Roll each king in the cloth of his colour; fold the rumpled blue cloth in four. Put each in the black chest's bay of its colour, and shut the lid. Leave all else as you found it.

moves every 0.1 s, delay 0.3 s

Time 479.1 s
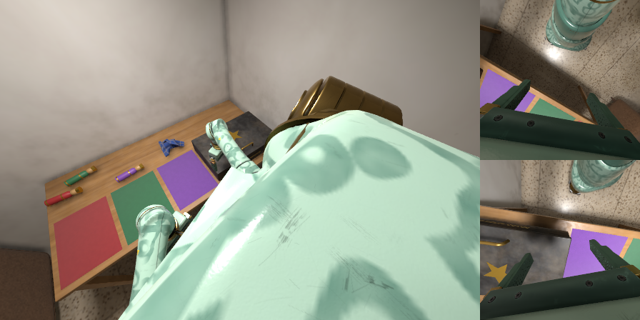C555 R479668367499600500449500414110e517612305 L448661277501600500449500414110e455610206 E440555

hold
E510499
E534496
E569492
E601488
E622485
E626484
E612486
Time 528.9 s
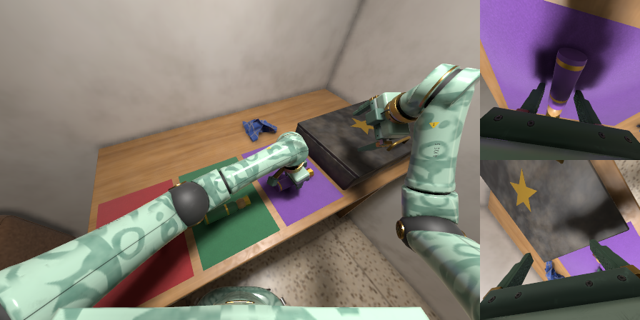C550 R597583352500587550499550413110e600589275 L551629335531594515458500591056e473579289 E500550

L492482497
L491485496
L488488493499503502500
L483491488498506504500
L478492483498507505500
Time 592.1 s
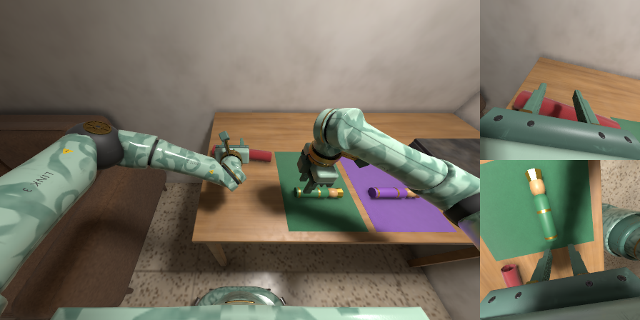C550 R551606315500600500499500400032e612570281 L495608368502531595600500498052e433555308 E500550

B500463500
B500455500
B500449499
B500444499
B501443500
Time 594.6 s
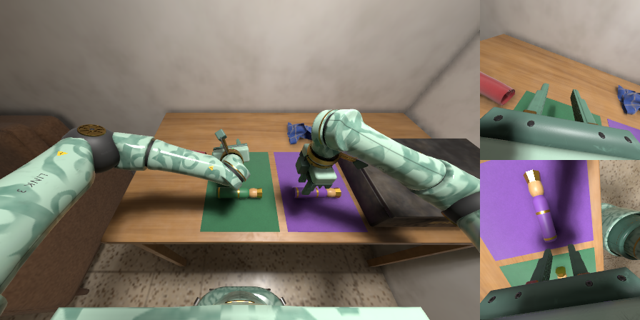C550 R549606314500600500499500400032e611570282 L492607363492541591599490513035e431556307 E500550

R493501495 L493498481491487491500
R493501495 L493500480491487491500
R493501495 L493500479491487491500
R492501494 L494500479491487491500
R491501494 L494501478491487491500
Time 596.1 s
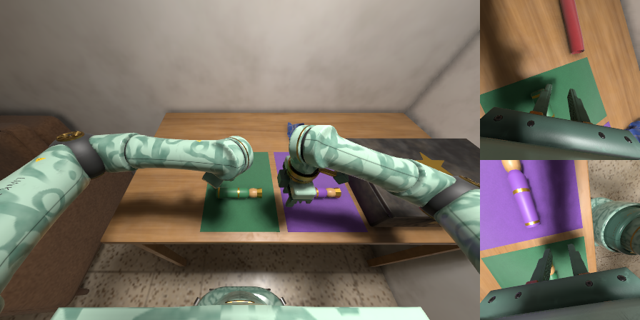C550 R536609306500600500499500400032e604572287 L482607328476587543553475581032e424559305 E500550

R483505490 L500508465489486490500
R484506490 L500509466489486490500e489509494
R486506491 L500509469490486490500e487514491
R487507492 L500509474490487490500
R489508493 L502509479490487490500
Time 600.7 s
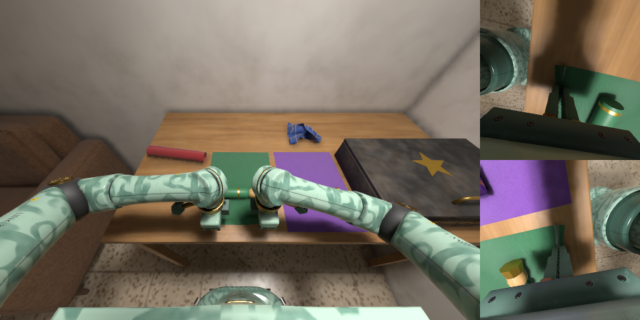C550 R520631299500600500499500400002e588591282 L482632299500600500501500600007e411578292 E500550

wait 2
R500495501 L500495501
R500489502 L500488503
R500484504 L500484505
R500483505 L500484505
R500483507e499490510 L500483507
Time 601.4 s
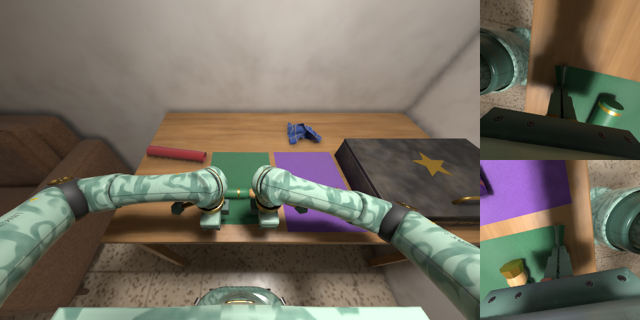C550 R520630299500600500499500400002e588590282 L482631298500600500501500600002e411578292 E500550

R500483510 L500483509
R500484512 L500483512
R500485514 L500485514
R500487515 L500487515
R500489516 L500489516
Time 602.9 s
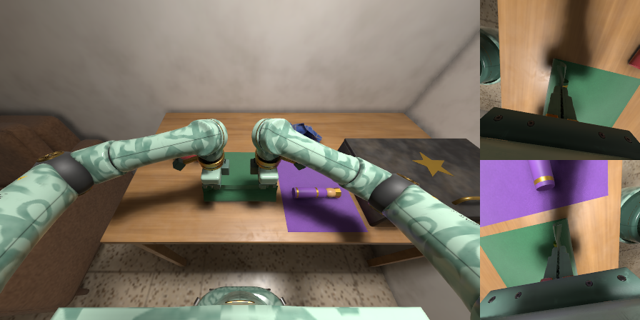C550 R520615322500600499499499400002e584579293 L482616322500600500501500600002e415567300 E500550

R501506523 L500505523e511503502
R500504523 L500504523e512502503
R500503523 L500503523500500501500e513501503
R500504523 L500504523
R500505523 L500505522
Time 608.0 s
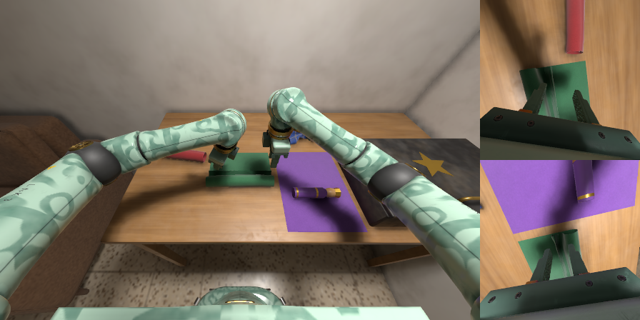C550 R530608341500600501499501400032e584573297 L483613346479593531540479589052e427564304 E500550

R510494490 L503497497509512509500
R509495490 L503498497509512509500
R509495490 L504498497509512509500
R509496489 L504498497510513509500
R509496489 L505497497510513510500
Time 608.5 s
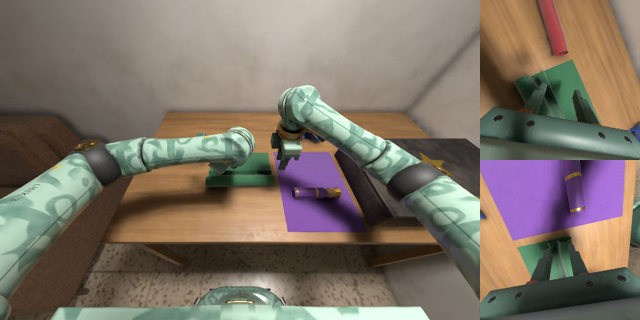C550 R536604336500600501499501400032e592571295 L484612345474582551563474573052e428565304 E500550

R509497488 L506498496510513510500
R509497489e510500495 L507498495510514510500
R508497488 L508499494510514510500
R508496488 L508500494510513510500
R508496488 L509500494510513510500
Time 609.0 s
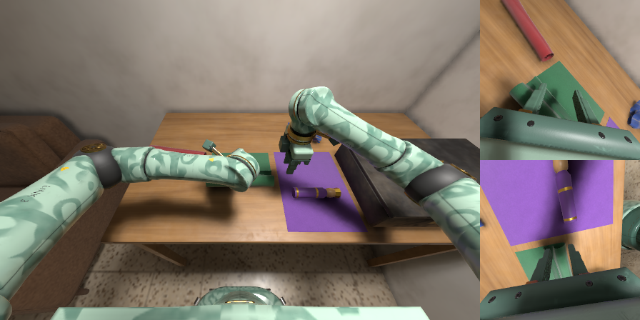C550 R541602329500600500499500400032e599569291 L487611343477565572584476548052e429566304 E500550

R508497488 L509501494510513509500
R507498488 L509502494509514509500
R507498487 L509503494509514510500
R507498487 L508503495510513510500
R507499487 L506504497510513510500
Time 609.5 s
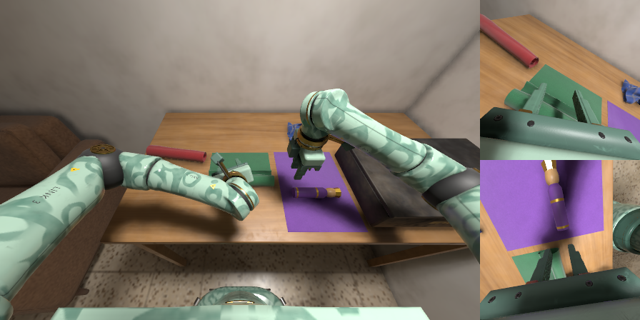C550 R545601324500600500499500400032e604567289 L492611340485549586596484525052e431567304 E500550

R507499488 L504506498509513509500
R506499488 L503510499506508506500
R506499489 L501513500
R504500493 L500510500
R501500497
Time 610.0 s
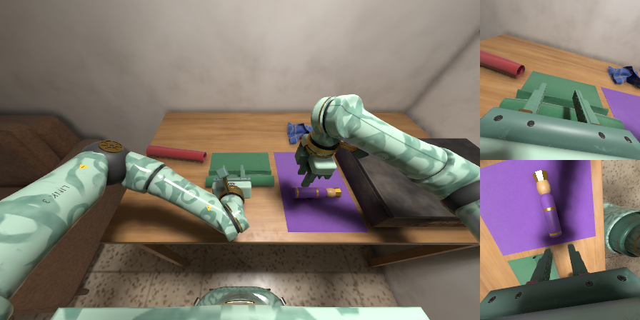C550 R549600317500600500499500400032e611566284 L495615339501531595600500499052e434564305 E500550

L500500499
hold
hold
L500502499
L500504499
L500505499
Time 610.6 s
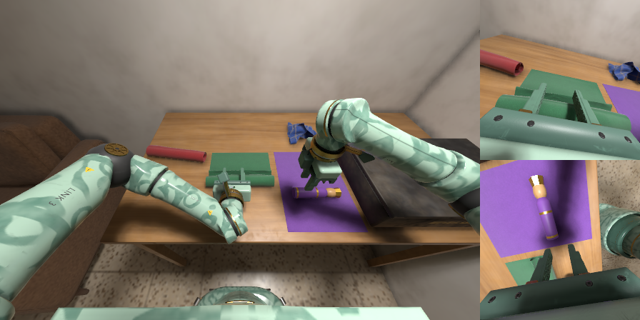C550 R550600315500600500499500400032e612565283 L495617339501531595600500499052e434566305 E500550

L500505499
L500505499
L500504499
hold
hold
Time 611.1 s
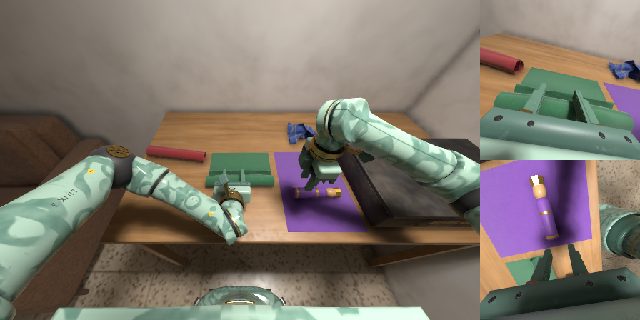C550 R550600315500600500499500400032e612565283 L495620338501531595600500499052e435567304 E500550

hold
L500500500
hold
L500501499
L499502499
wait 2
L500502504
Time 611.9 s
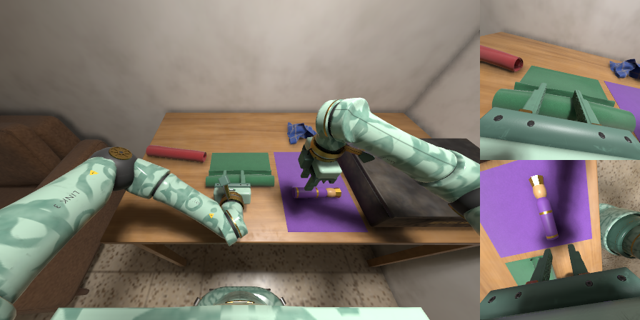C550 R550600315500600500499500400032e612565283 L495621338501531595600500499052e435568304 E500550

L500503509
L499504513
L499504514
L499504516
L499505518e506489504
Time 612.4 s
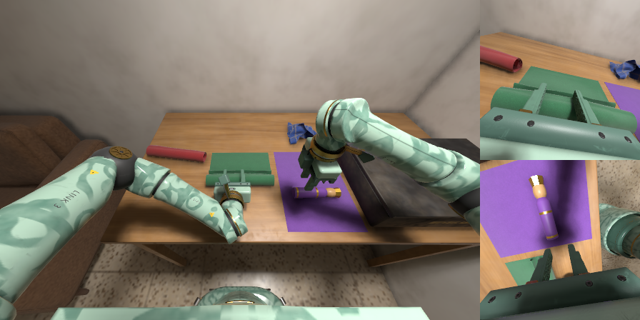C550 R550600315500600500499500400032e612566283 L495621340501530595600500499052e436567304 E500550

L500506519
L500505518e502496501
L500504518e498502499
L499505518e499502500
L499505517e502499501
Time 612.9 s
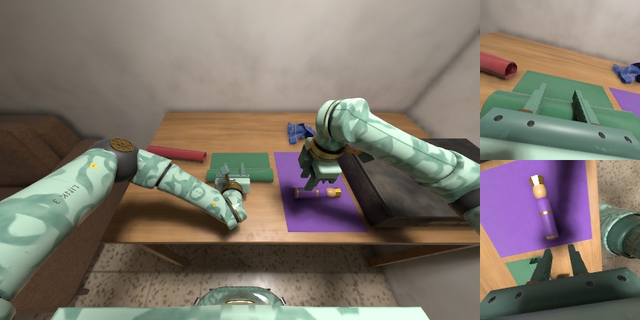C550 R550601315500600500499500400032e612566283 L495622349501530595600500499052e438563306 E500550

L500505515
L500504513
L499504511e501502499
L499504507e499504498
hold
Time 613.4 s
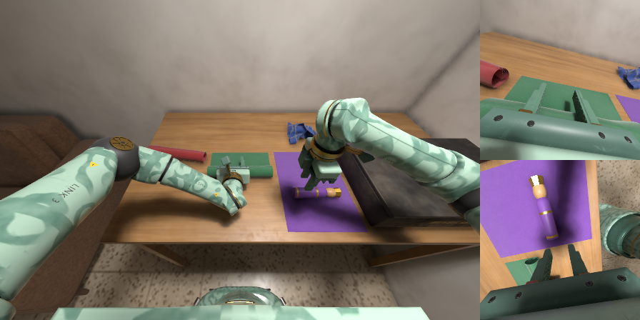C550 R550600315500600500499500400032e612565284 L495623359501531595600500499052e439562306 E500550

hold
hold
L500499499
L500495498
L500492498
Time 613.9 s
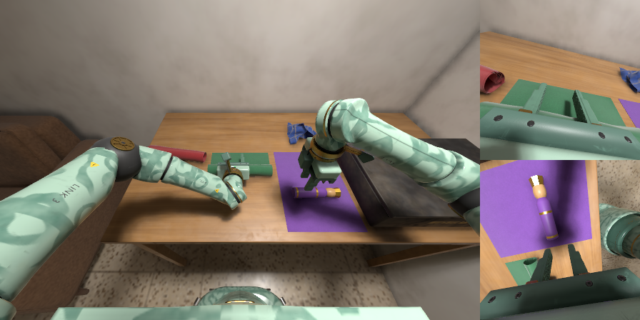C550 R550601315500600500499500400032e612566283 L495624362501531595600500499052e438562306 E500550

L499491497
L499491490
L500491481
L500492476
L500494477
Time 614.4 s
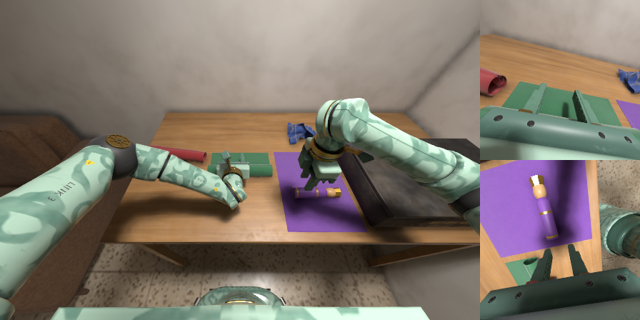C550 R550601315500600500499500400032e612566283 L495621361501531595600500499052e437561306 E500550

L500497485e498503499
L500500493
L500502497
L500504498
L500507498
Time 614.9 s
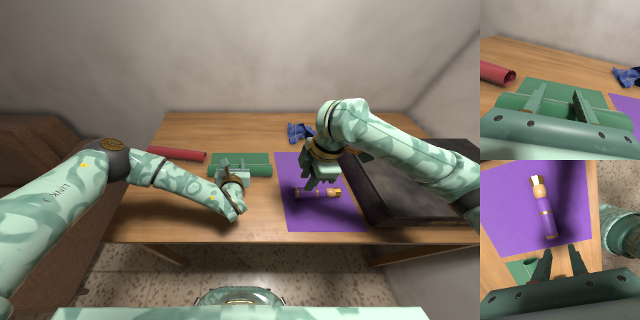C550 R550601315500600500499500400032e612566283 L495618351501531595600500499052e434563305 E500550

L500508499
L500505499
L500503500
L500503504
L500504509
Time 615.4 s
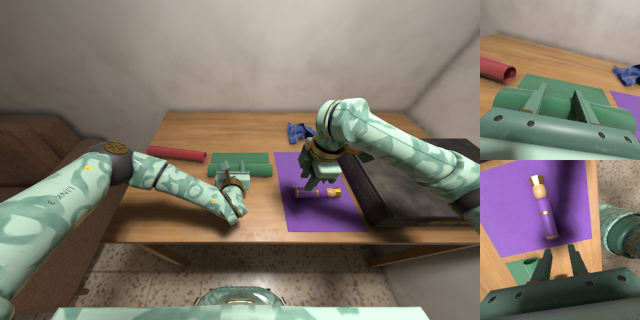C550 R550601315500600500499500400032e612566283 L495621351501530595600500499052e435565305 E500550

L500505513
L500505516
L500505518
L499506519
L499506520e508493503
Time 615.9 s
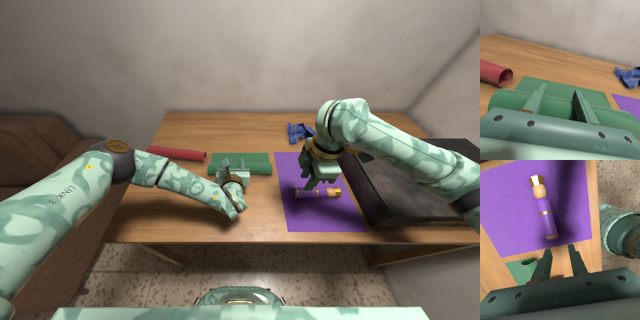C550 R550601315500600500499500400032e612566284 L495621356501530595600500499052e436564306 E500550

L500504519
L500503518
L500504517e503502499
L500503515e501505498
L500502512e500505498
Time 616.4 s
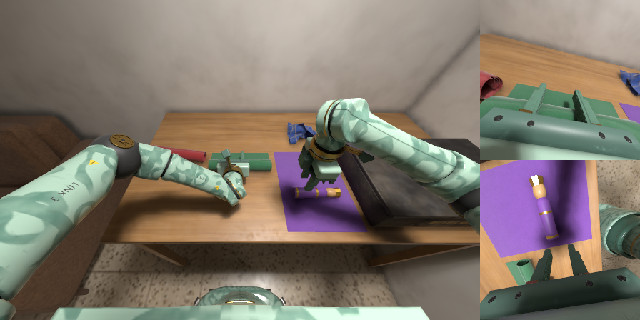C550 R550601315500600500499500400032e612566284 L495623365501531595600500499052e439561307 E500550

L500501507
hold
hold
L499497499
L499493498
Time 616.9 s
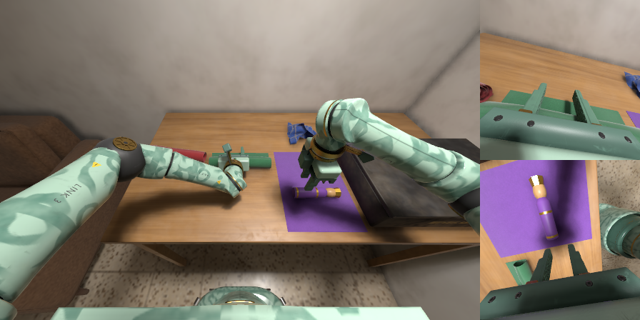C550 R550601315500600500499500400032e612566283 L496624371501531595600500499052e440563306 E500550

L500491498
L500491495
L500491489
L499492483
L500493480
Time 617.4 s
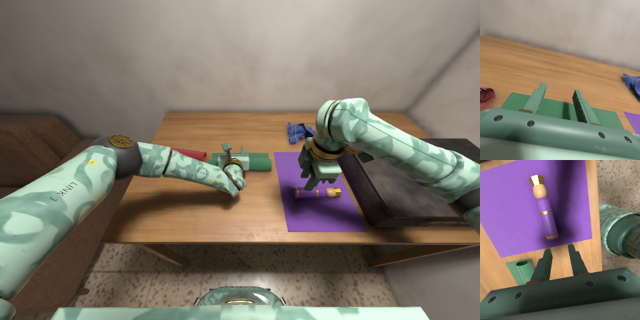C550 R550601315500600500499500400032e612566283 L495621371501531595600500499052e439561306 E500550

L500495480
L500498486
L500501493
L500503497
L500504498
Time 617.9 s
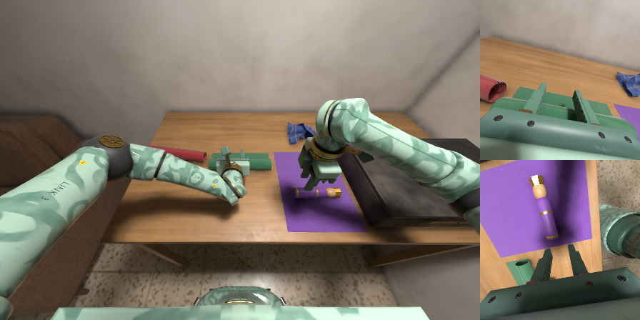C550 R550601315500600500499500400032e612566283 L495618362501531595600500499052e435562306 E500550

L500506498
L500508499
L500506499
L500502500
L500502504e504496502
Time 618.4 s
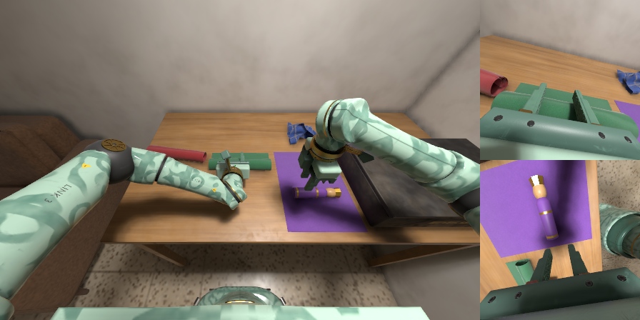C550 R550601315500600500499500400032e612566283 L495620360501531595600500499052e435564305 E500550

L500502510
L500503515
L500503517
L500503519
L500504520
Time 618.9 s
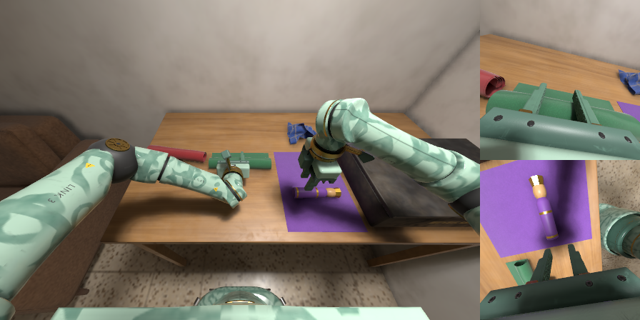C550 R550601315500600500499500400032e612566283 L495622364501531595600500499052e437563306 E500550

L500504520
L500503520
L500504519
L500505518
L500503515
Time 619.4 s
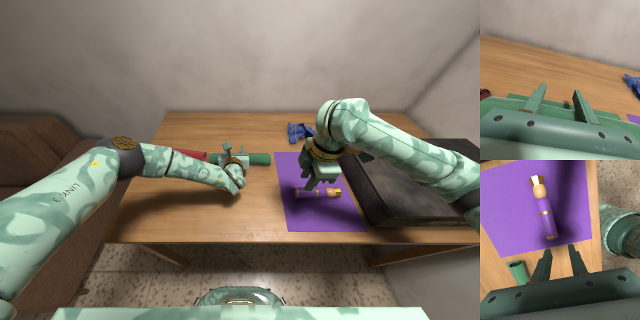C550 R550601315500600500499500400032e612566284 L496623374501531595600500499052e440562306 E500550

L500502512
L499501507
hold
hold
L500501499
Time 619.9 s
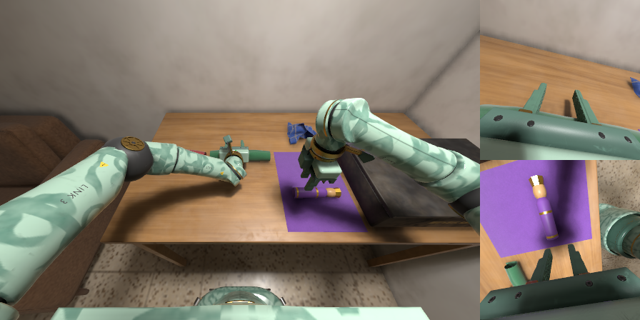C550 R550600315500600500499500400032e612565283 L496624382501531595600500499052e444562306 E500550

hold
L500499499
L499496498
L499494497
L500493496
L500493495
L500493493
L500492487
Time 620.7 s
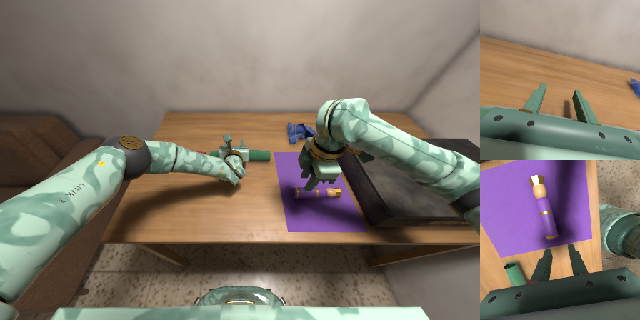C550 R550601315500600500499500400032e612565283 L495623382501531595600500499052e443561306 E500550

L500491481
L499493478
L500495479
L500498486
L500500493
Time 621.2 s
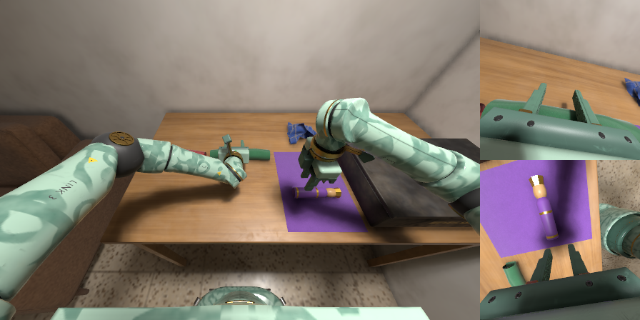C550 R550601315500600500499500400032e612565283 L495619376501531595600500499052e439560307 E500550

L500503496
L500505497
L500508498
L500509499
L500506499
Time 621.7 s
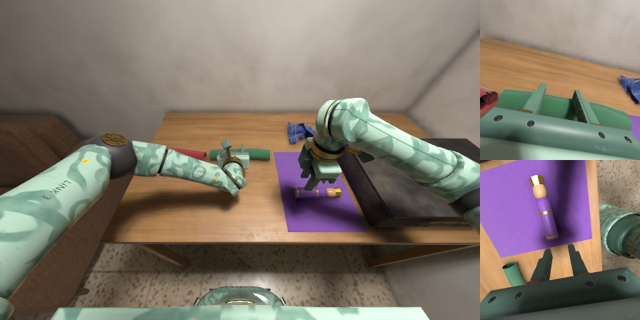C550 R550601315500600500499500400032e612565283 L495619370501531595600500499052e436561306 E500550

L500506499
L500507504
L500507510
L500508514
L500509516
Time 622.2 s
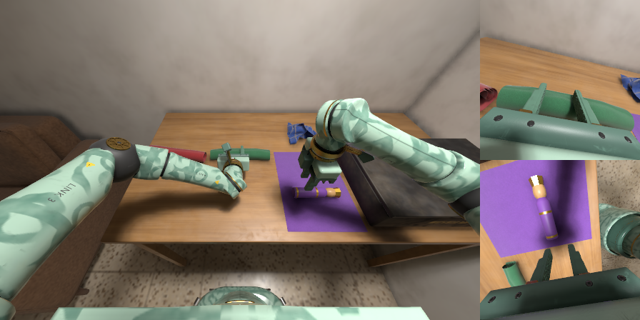C550 R550601315500600500499500400032e612566284 L495620370501529596600500499052e437563306 E500550

L500509517
L500509518e511498501
L500509518e512498500
L500508518
L500509518
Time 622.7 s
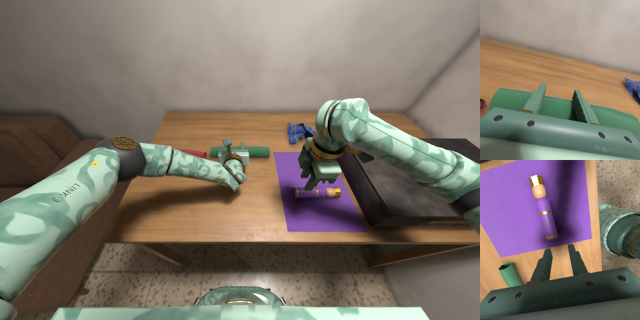C550 R550601315500600500499500400032e612566284 L495621378501529596600500499052e441563306 E500550

L500509517
L500508514e507509496
L500507511e505511496
L500506506
hold
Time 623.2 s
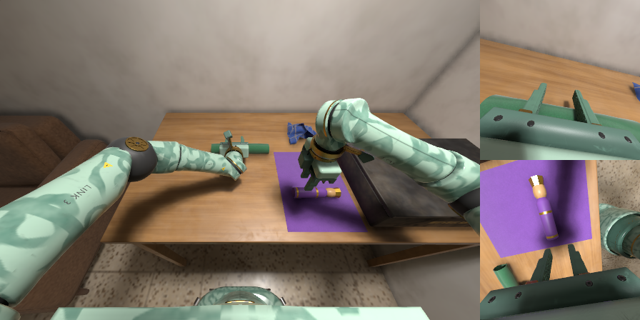C550 R550601315500600500499500400032e612566284 L496623389501530595600500499052e447563306 E500550

hold
hold
L499505500
hold
hold
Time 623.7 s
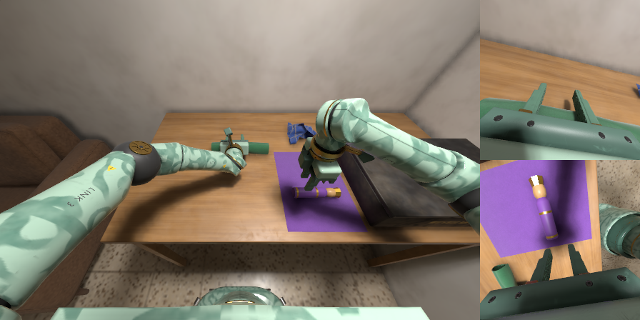C550 R550600315500600500499500400032e612566284 L496624391501531595600500499052e448564305 E500550

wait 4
L500500501
L500496502
L499491502
L499487500
L500485497
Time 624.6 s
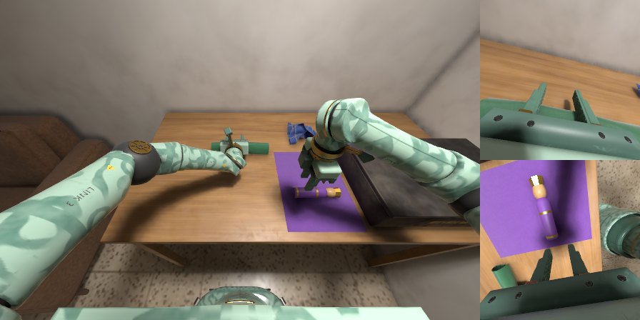C550 R550601315500600500499500400032e612565283 L496623391501532595600500499052e447564305 E500550

L500486494
L499485489
L499484483
L498484478
L498485473e481491501
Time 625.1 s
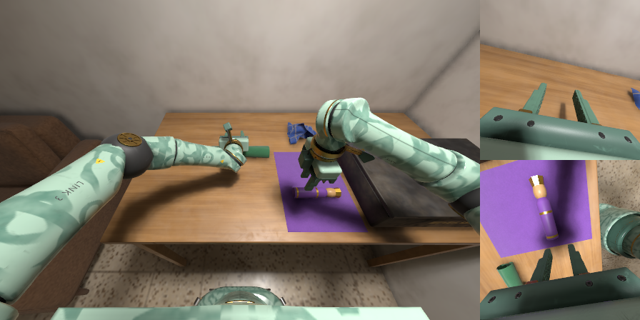C550 R550600315500600500499500400032e612565283 L496617389501531595600500499052e444560306 E500550

L498484469e483491501
L498484468
L498489479
hold
hold
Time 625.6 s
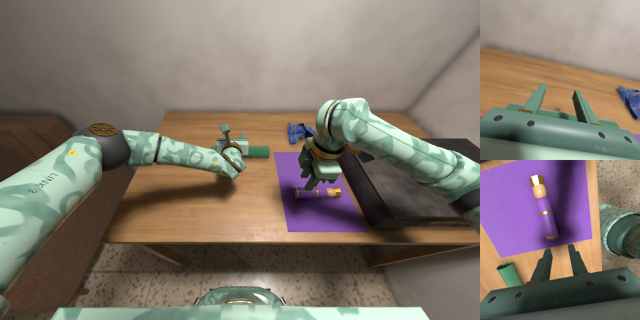C550 R550601315500600500499500400032e612565283 L495608376501531595600500499052e435556308 E500550

L501500499
hold
hold
hold
Re503493501
